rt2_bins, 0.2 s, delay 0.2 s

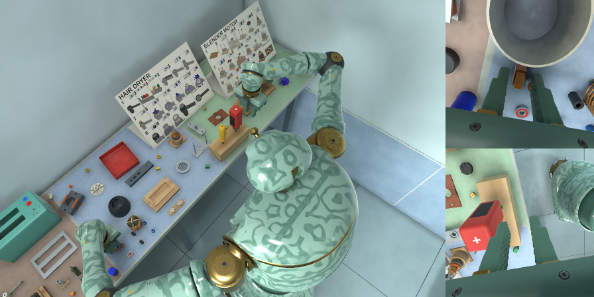R 399 -278 1047, 0 0 -100, -100 1 0, 25. L 502 429 829, -1 0 -100, 9 -100 0, 27. Base. Camera -28 328 2029, 35 -36 -86, -76 -65 -4

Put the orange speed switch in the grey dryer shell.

0 128 128 131 128 128 128 197 128 128 128 128 128 128 193 128 128 128
